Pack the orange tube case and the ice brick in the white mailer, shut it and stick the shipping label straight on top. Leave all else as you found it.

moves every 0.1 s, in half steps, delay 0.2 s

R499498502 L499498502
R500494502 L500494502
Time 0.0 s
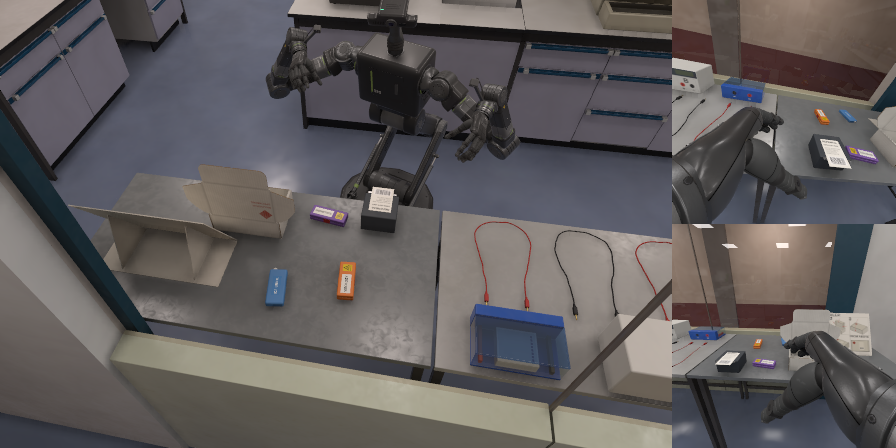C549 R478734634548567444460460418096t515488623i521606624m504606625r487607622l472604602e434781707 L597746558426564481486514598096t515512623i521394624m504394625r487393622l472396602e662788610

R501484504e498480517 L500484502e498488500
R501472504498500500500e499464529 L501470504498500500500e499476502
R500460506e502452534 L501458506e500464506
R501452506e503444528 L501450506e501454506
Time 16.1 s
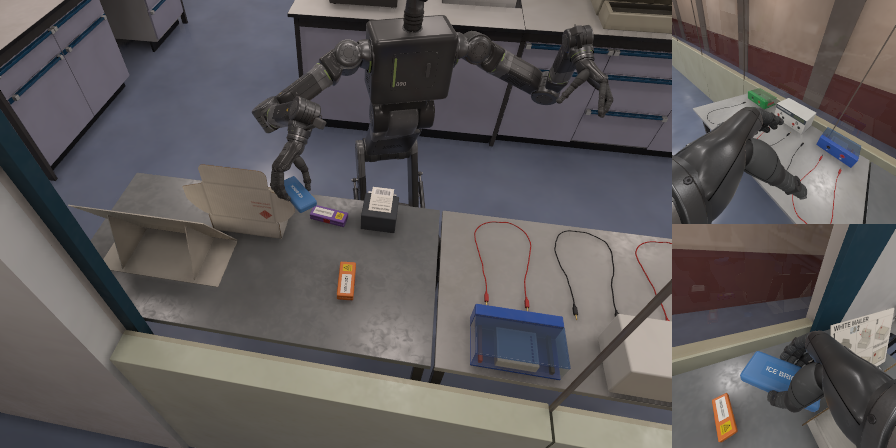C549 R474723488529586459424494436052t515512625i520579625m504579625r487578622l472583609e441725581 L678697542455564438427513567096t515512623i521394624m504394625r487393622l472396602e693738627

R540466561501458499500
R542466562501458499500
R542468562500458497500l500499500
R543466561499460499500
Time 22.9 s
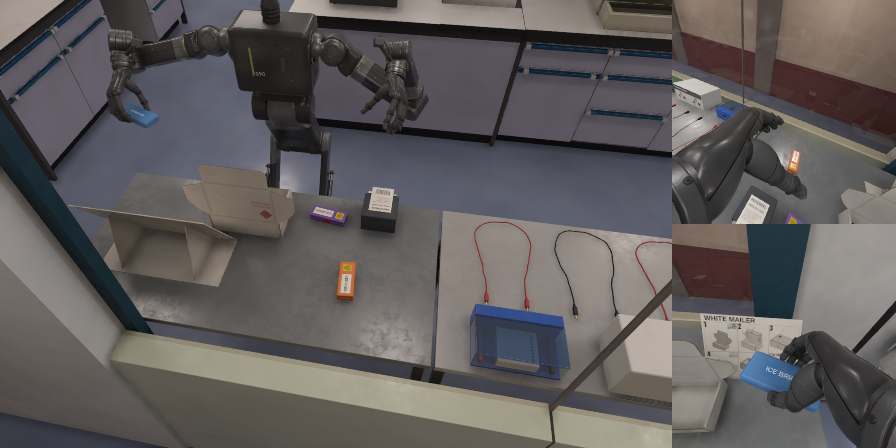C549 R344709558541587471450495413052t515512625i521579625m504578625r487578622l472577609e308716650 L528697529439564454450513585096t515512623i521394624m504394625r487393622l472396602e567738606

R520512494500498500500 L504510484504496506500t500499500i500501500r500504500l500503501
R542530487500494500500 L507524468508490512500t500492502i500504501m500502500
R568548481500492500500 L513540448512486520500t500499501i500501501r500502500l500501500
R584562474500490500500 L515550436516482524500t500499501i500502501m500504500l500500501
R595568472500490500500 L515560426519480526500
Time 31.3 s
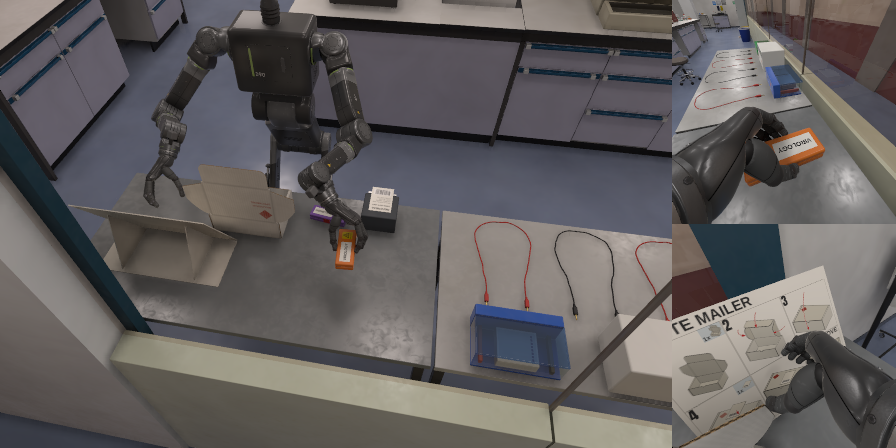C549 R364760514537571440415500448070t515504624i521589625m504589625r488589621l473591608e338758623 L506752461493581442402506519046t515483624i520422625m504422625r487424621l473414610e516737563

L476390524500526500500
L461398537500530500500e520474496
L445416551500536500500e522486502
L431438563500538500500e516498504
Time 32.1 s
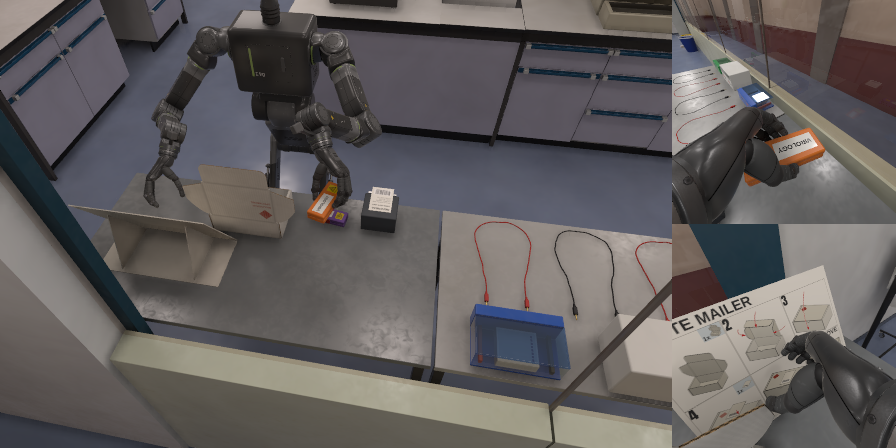C549 R364760514537571440415500448070t515504624i521589625m504589625r488589621l473591608e338758623 L489719476471581449418506556046t515483624i520422625m504422625r487424621l473414610e522732562

L412500576502538502500
L412500576502538500500
L414500576500538500500e486516504
L412498576500538500500e484514502
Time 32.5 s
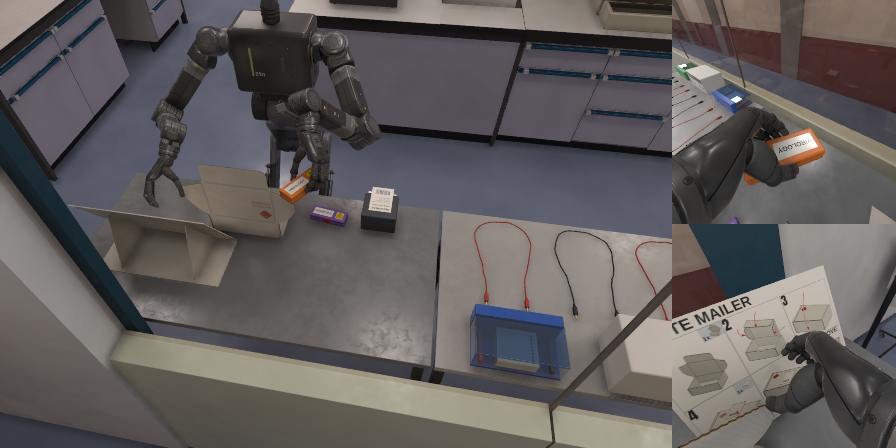C549 R364760514537571440415500448070t515504624i521589625m504589625r488589621l473591608e338758623 L471719491459581458434505575046t514483624i522422626m504422625r488423621l473414610e520737564

L412498576500538502500e478512500
L412498576502538502500
L414500576502538500500
L413502574500538500500
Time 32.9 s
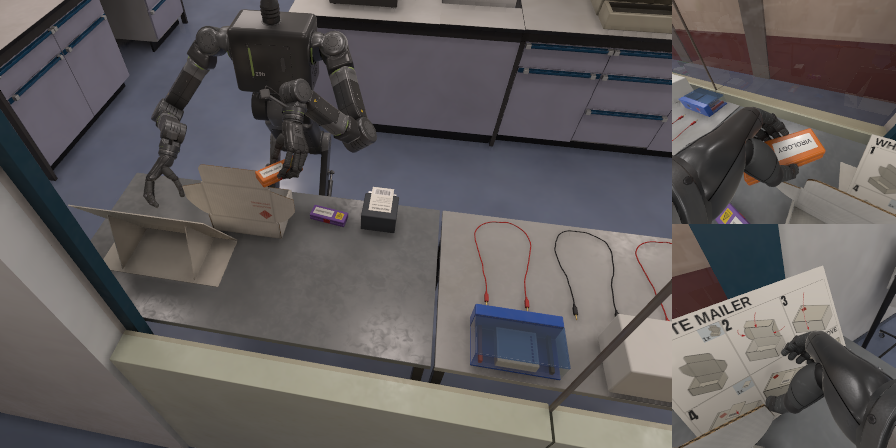C549 R364760514537571440415500448070t515504624i521589625m504589625r488589621l473591608e338758623 L454719506449581470455506589046t514483624i522422626m504422625r488423621l473414610e516739564

L413508574500540500500
L415516572500540500500
L423536568500538500500
L431556559500534502500
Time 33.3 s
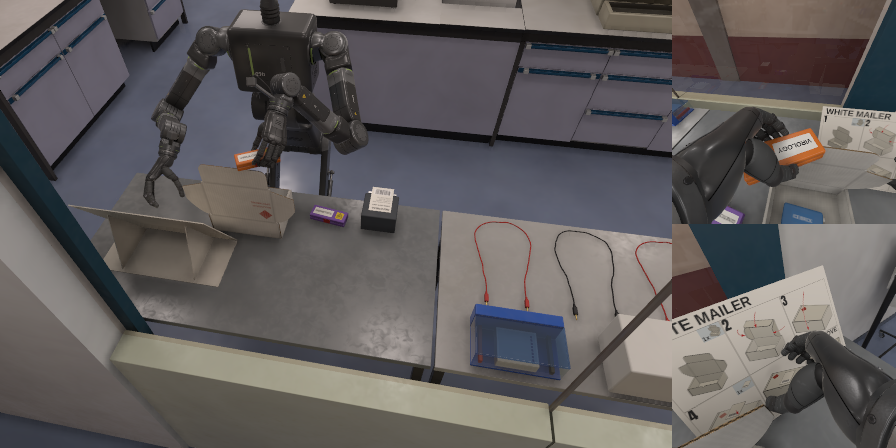C549 R364760514537571440415500448070t515504624i521589625m504589625r488589621l473591608e338758623 L436720521444581484480506598046t514483624i522422626m504422625r488423621l473413610e509742564

L447580547502530502500e507550536
L463596533500526500500e523554544
L480608518500520500500t502467490e535556551
L492612508500516502500e539554555
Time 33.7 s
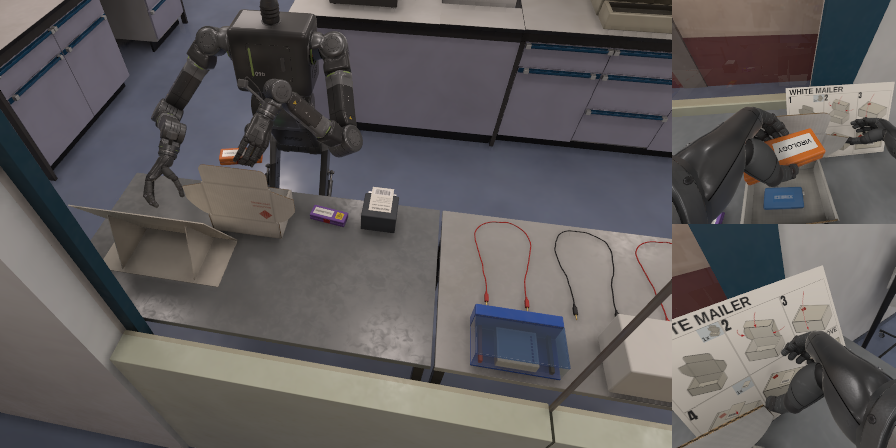C549 R364760514537571440415500448070t515504624i521589625m504589625r488589621l473591608e338758623 L423733532441581498503505600046t514483624i522422626m504422625r488423621l473413610e509752571

L500616502500512502500e541548557
L502616502500510500500
L504612502500508500500
L504606502500508500500
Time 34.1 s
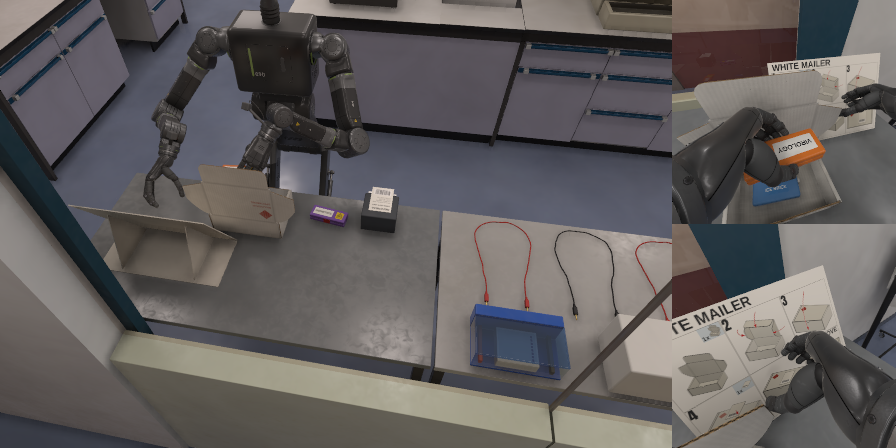C549 R364760514537571440415500448070t515504624i521589625m504589625r488589621l473591608e338758623 L421755534441581504514505599046t514483624i522422626m504422625r488423621l473413610e516761582

L502596500
L502588500
L502582502
L502574502t503467491
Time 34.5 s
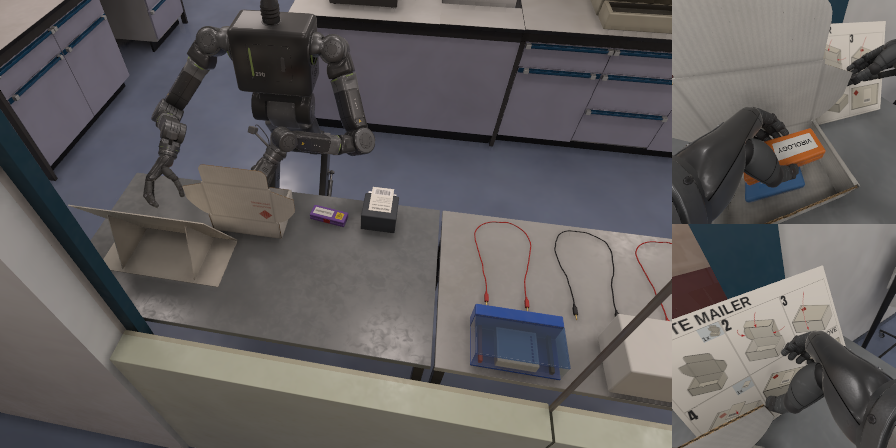C549 R364760514537571440415500448070t515504624i521589625m504589625r488589621l473591608e338758623 L421776534442581507518505598046t514483624i522422626m504422625r488423621l473413610e520767590

L502556502
L502534502
L502518502
L502510502
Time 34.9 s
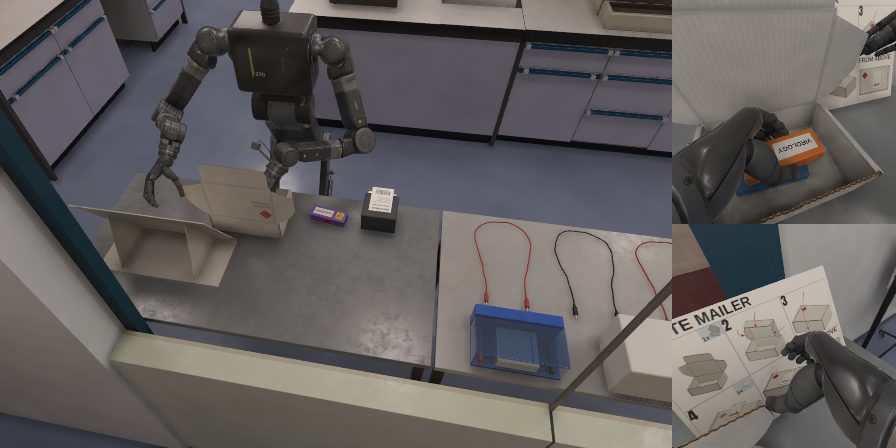C549 R364760514537571440415500448070t515504624i521589625m504589625r488589621l473591608e338758623 L421790534442581507518505598046t515483624i522422626m504422625r488423621l473413610e520770595

hold
L500500502
hold
hold
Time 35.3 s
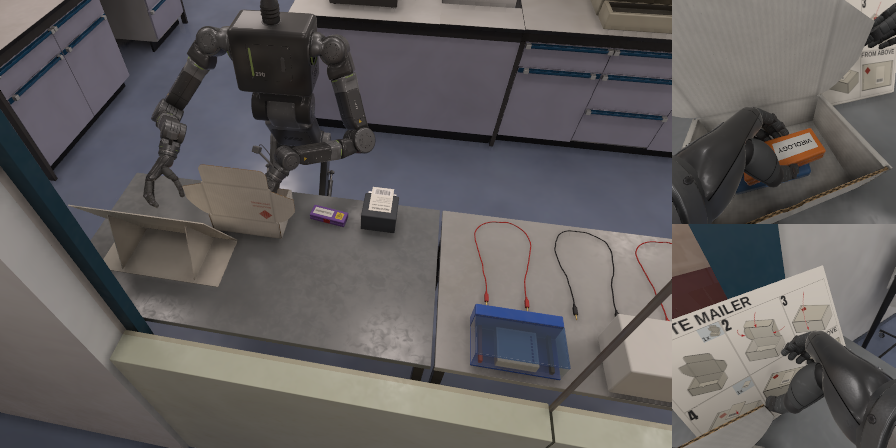C549 R364760514537571440415500448070t515504624i521589625m504589625r488589621l473591608e338758623 L421792534442581507518505598046t515483624i522422626m504422625r488423621l473413610e520770596

hold
hold
hold
L504496500
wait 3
Rt500502500i500498500m500497500r500497500l500494501 L502490502t502474494i499514497m500507498r500503500
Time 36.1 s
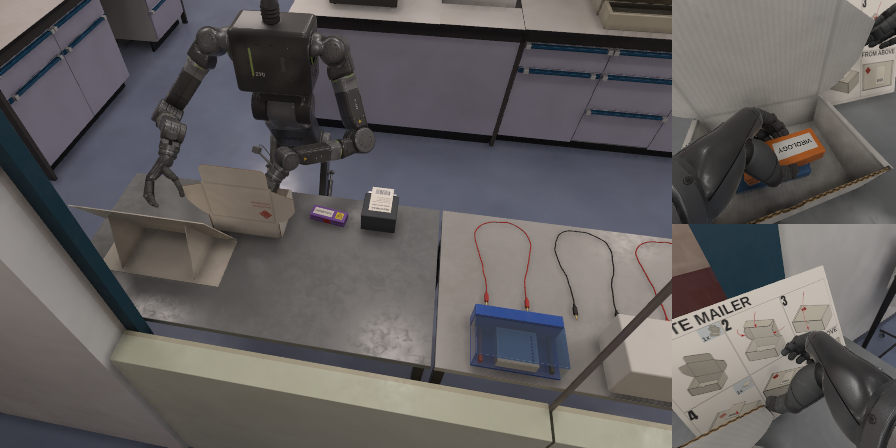C549 R364760514537571440415500448070t515504624i521589625m504589625r488589621l473591608e338758623 L421792534442581507518505598046t515483624i522422626m504422625r488423621l473413610e520770595

Rt500505500i500495500m500495500r500495500l500492501 L502480502t501491499i500505500m500503500r500501500l500499500e506490490
Rr500495500l500494501 L502462502t500501500i500499500m500499500r500499500e506488484
Rt500504500i500495500m500495500r500495500 L502446502t500501500m500499500r500499500l500499500
Rt500504500 L504422502t500501500i500498500m500498500r500498500l500498499
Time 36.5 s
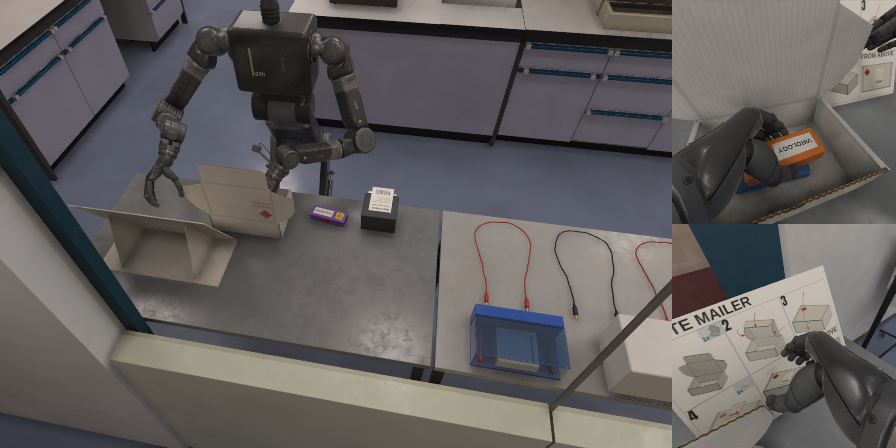C549 R364760514537571440415500448062t515508624i521585625m504585626r488585621l473584609e338758623 L421788534442581506518505598049t515485625i521421626m504422626r488423622l473412610e521769594

Rm500499500 L514404500500498502500t500501500i500498500m500498500r500497500l500497499
Rt501511499i500494499m500497499 L542406493500490504500t500506500i500495500m500495500r500494500l500494498
Rt500501500i500499500m500499500 L572426491502484506500t500510500i500490500m500490500r500489500l499490496
L596446486502478508500t500510500i500490500m500490500r500490500l500492497
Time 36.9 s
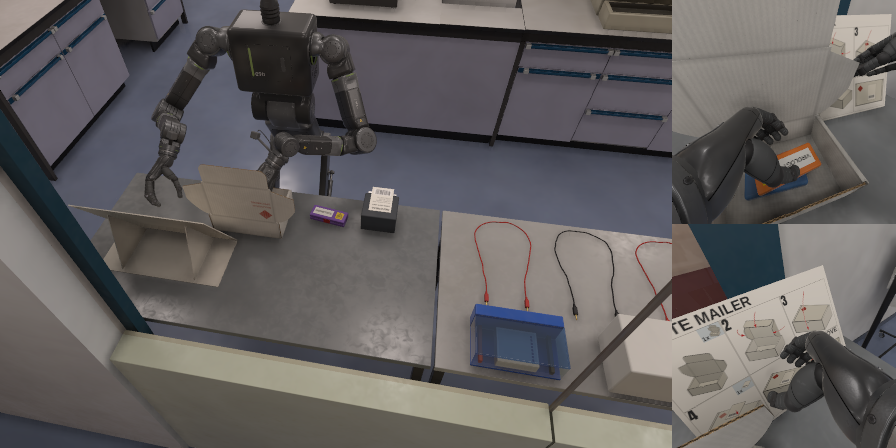C549 R364760514537571440415500448053t515513624i521581625m504582625r488582621l473584609e338758623 L424772533440580505515505599054t515487625i521418626m504419626r488419622l473410609e522765589

L606460486502474508500i500495500m500494500l499493497e571484527
L610466484502472510500e573480533
L610468484502472510500l500499500
L608468482502472510500l500502501
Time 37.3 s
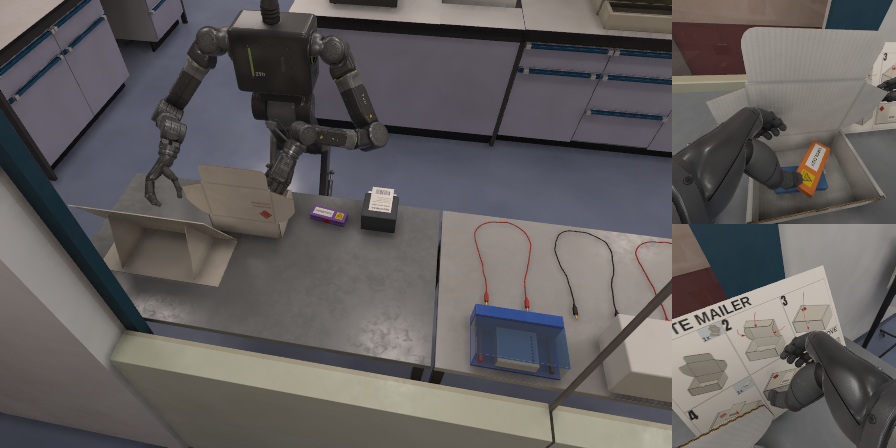C549 R364760514537571440415500447054t515513624i521581625m504581625r488582621l473584609e338758623 L444763529436577496498504600073t515497625i521409626m504410626r488409622l472401605e535762594

L606468482502472508500l500503501
L601470474502470508500l500503501
L595476464502468508500t500499500l500503501
L577486448502464506500l500504502
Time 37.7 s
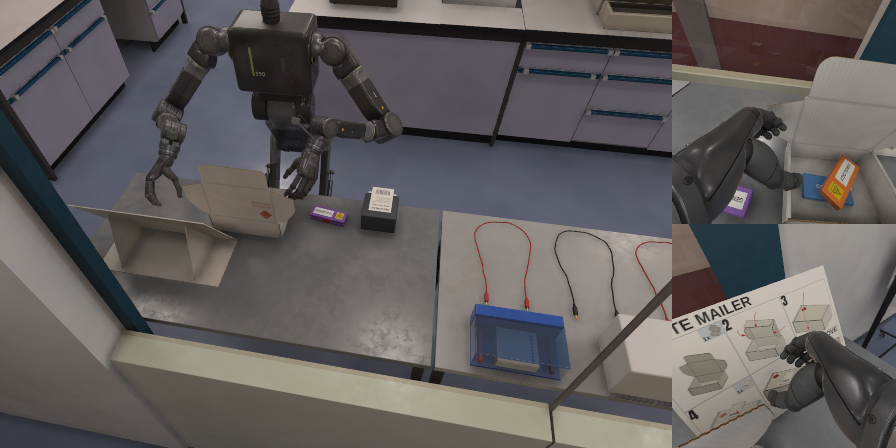C549 R364760514537571440415500447054t515512624i521581625m504581626r488582621l473584609e338758623 L464757525433573484478502598073t515497624i521409626m504410626r488409622l472404606e547758601

L557496433502462504500
L534504421500462502500e461514467
L518510414500462500500e447516455
L500514416500466500500e437514451
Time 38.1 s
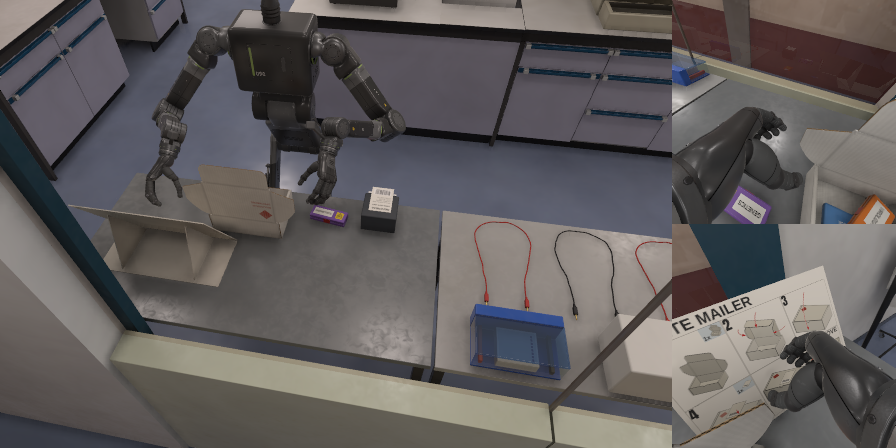C549 R364760514537571440415500448054t515512624i521581625m504581626r488582621l473584609e338758623 L477756511437571468455500589072t515497624i521409626m504410626r488409622l472408608e545759599

L488516422500474500500
L479514442498484498500
L475510462
L482504482
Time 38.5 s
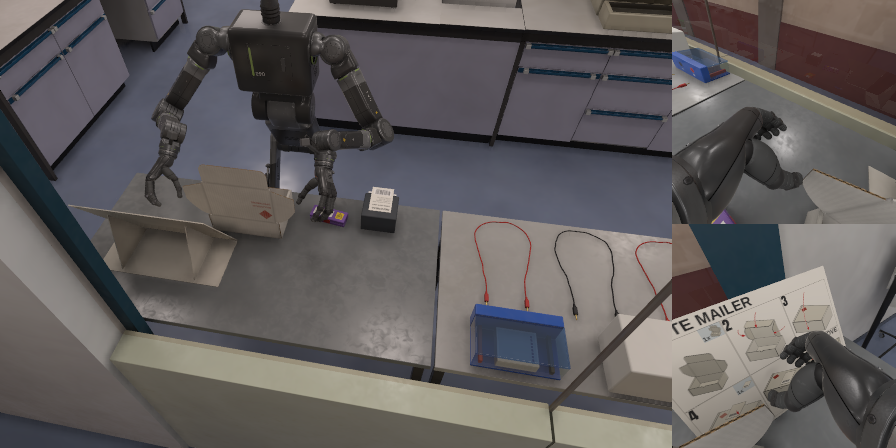C549 R364760514537571440415500448054t515512624i521581625m504581626r488582621l473584609e338758623 L476759496443571458440499580072t515497624i521409626m504410626r488409622l472408608e534761591

hold
Lt500501500
hold
hold
hold
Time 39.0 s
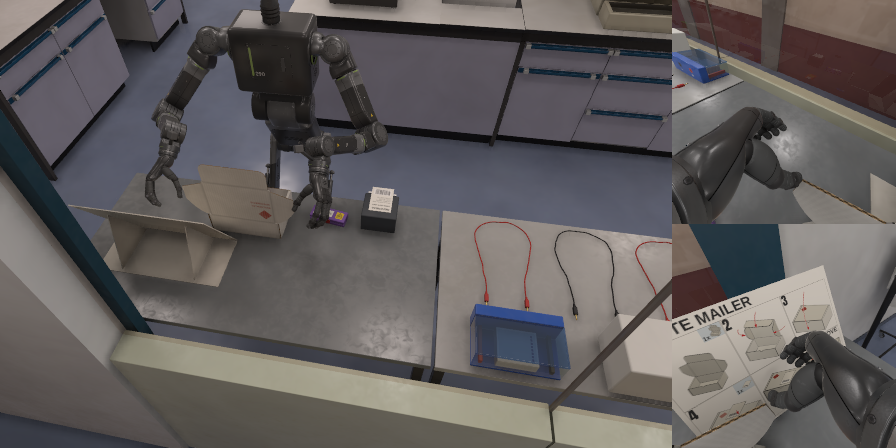C549 R364760514537571440415500448054t515512624i521581625m504581626r488582621l473584609e338758623 L474760493444571457439500579071t515496625i521409626m504410626r488409622l472408608e531761589

Lt501502500
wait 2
R506498506 L492498508t500497500i500504500m500505500r500505500l500505501
R512498510 L488498514t500496500i500509500
R516498522 L489498526i500504500m500505500r500505500l500505500
R517498534500504500500 L495498536500498500500t501497500i500504500m500505500r500505500l500504500
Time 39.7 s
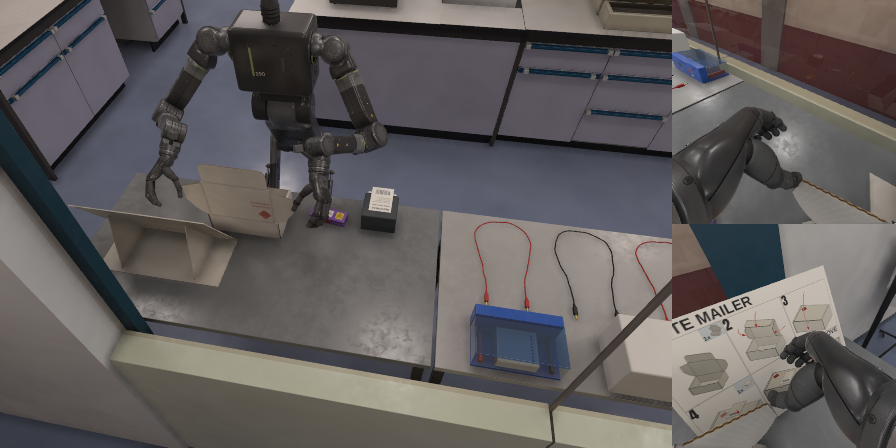C549 R365760515537571440415500448053t515513624i521581625m504581626r488582621l473584609e338758623 L473760494444571457439500579065t514493625i521414626m504413626r488413622l472412609e530761589

R521500544500512500500 L497500548500490500500t501502500i500499500m500501500
R527500549500520500500t502496500 L493500554500480500500t502496500i499504500m500502500
R535500549500522500500t503494500 L487500556500476502500t502489499i499509499m500505499e478524516
R541498545500520500500t504492500 L479498556500480502500t502504500i500502500m500502500
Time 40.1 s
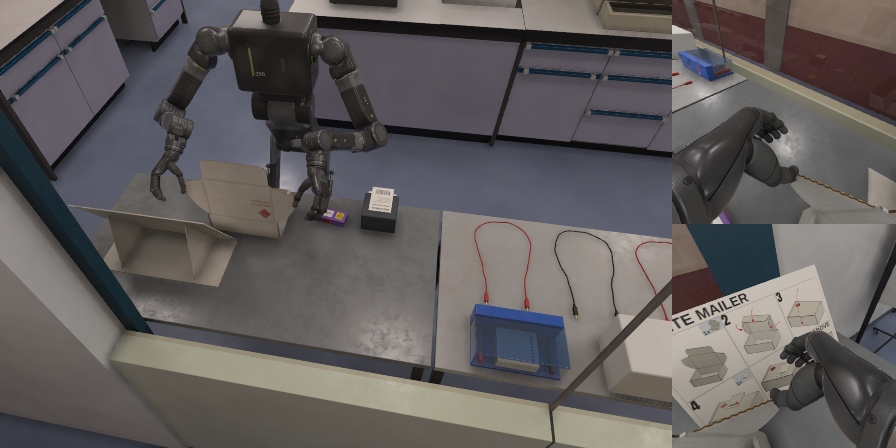C549 R367760522533571437411500454049t512517624i521581625m504581626r488582621l473584609e340761627 L473760502447571453434501575052t513484624i521416626m504416626r488418622l472416609e530764593

R547498537t504491500e526518495 L473498551t502512501
R549498527500502500500t504493500 L467498543502498500500t502517501m500499500
R544500517500488500500t503494500 L463500531502512500500t503514500
R538500507500476500500 L464500519500526500500t503511500
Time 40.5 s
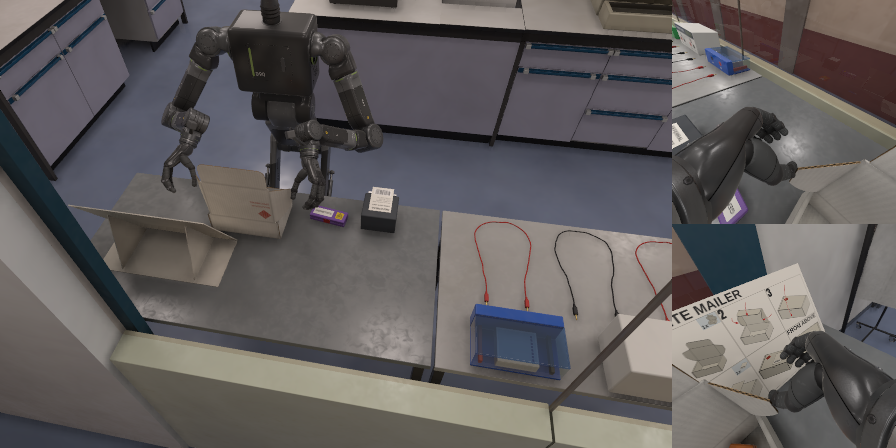C549 R375760529527571435408500461055t515512624i521581625m504581626r488582621l473584609e345765626 L469760512451571449428500570051t514485624i521419626m504419626r488418622l472416609e526768596

R530498497500466500500t501497500 L468500509500536500500
R526498493500460500500t501498500 L474498503500538500500t502505500
R524498492500458500500t500498500 L476496500500540500500t502503500
R522498492500460498500t500499500e462472505 L476496498500540500500t501501500e538474489
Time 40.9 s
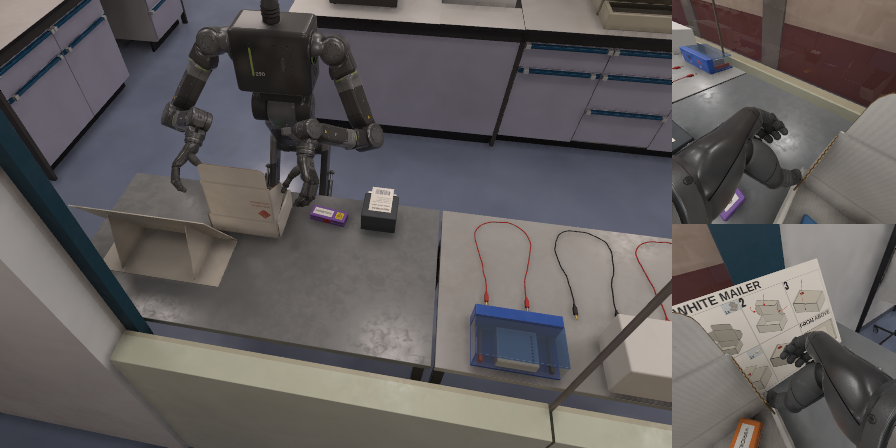C549 R382760529540571442418500443056t516510624i521581625m504581626r488582621l473584609e342763628 L462760514441571461444500583059t515492624i521419626m504419625r488418622l472416609e530767596

R524496492500460498500 L476498498500540500500t501500500
R524496492500460500500 L476498498500542500500t501499500
R526498489500458500500 L474498499500542500500
R526498489500460500500 L472498499500540502500t501499500
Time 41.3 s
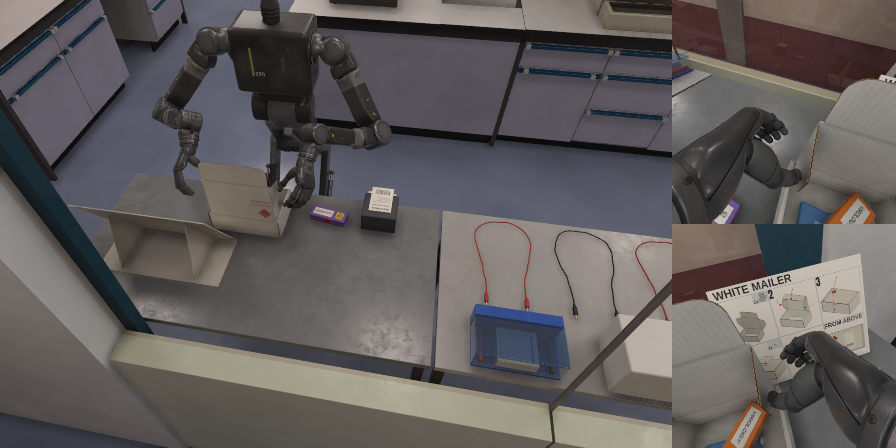C549 R387760528555571455437500423055t515511624i521581625m504581626r488582621l473584609e335758628 L457760514433571478469500595057t515491624i521419626m504419625r488418622l472416609e536762593

R528498489500460498500t501499501 L470498499500540502500
R528498489500462498500 L470498501500538500500
R522496490498468500500 L476496500498532500500t502500500
R518496492498474500500 L480496500498524502500
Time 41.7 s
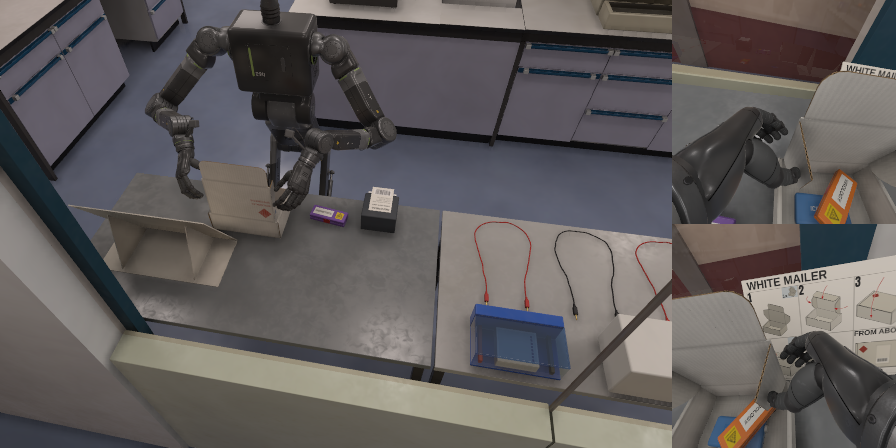C549 R393760526565571472460501408055t515511625i521581625m504581626r488582621l473584609e332753626 L451760514430571498496500600055t515489624i521419626m504419625r488418622l472416609e538757589

Rt501500500 L490496500500514502500
Lt502500500
R502498504500500500500t502501500
hold
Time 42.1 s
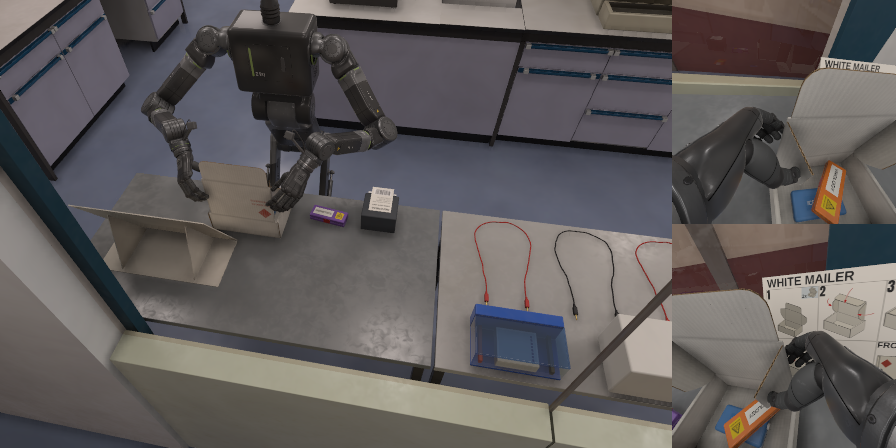C549 R395760525568571479471500404055t515511625i521581625m504581626r488582621l473584609e331751623 L448760514429571506508500600055t515488624i521419626m504419625r488418622l472416609e538755587

Lt501500500
R504500500500500498500t501504500i500495500m500495500r500495500l500496500 L496500500500500502500t500495500i500505500m500505500r500505500l500505500
R508502496500498494500t500504500 L488502498500502504500
R512502492498496492500t500505500i500495500m499495500r500495500l500496500 L484504496500504506500t500495500i500505499m500505500r500505500l500505500
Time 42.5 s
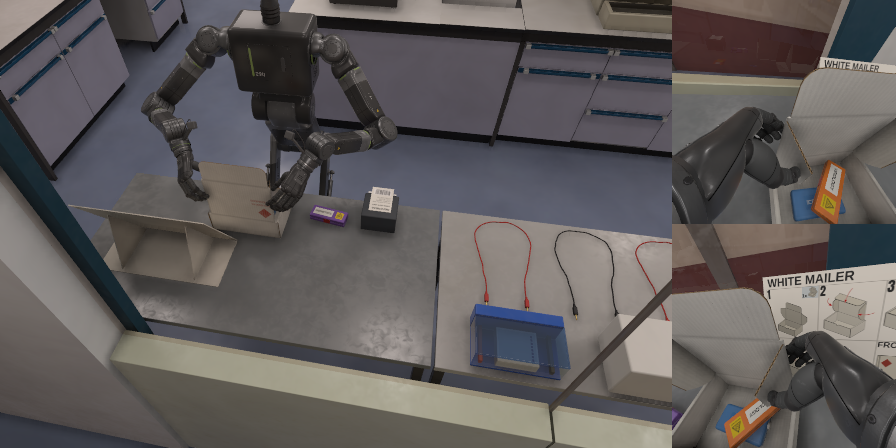C549 R395760525568570480471500404053t515512625i521580626m505580626r488581621l473583609e331751623 L448760515429570506508500600053t515488624i521419626m504420625r488419622l472417609e538755587

R514504492498496492500t500504500i500495500m499495500r500495500l500496500 L480504496500506508500t500495500i500506499m501500500r500505500l500505500
R516504492498496492500t500505500i500495500m499500500r500495500l500496500 L480504498500506508500i500506500m500499500r500505500l500505500
R514504494498496492500i500495500m500501500r500495500l500496500 L480504498500506508500t501496500r500505500l500505500
R516504494498496492500t501501500i500494500r500501500l500496500 L482502500500506510500t501496500i500504500r500501500l500505500
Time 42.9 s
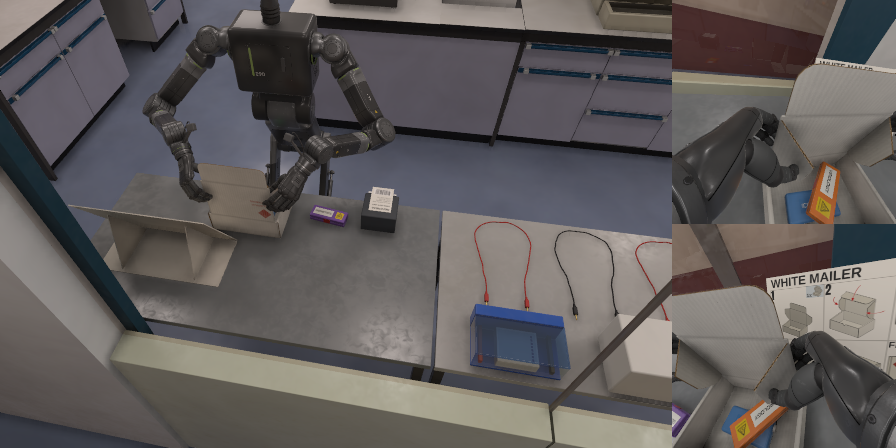C549 R398761523572566481474500403044t514516625i521573626m504575626r488575622l473577609e333752622 L444761514426567509512500599044t514484624i521427625m504423625r488425622l472425609e536756586

R516504496498496492500t501501500i500499500m501499500r499500500l500495500 L482504500502504510500t501494500m500502500r500501500l500502500
R516504494498496492500t501513498i500494499m500495499r500498500l500495500 L482504500502504508500t501494499r500501500
R514504494498496492500t502526494i500489497m500492498 L480504498500506508500t501494499i500503499m500504499l500502500
R510502494498496492500t503533489i499484495m500491497r501496499 L484502498500506508500t501495499i500504499m500504499l500503500
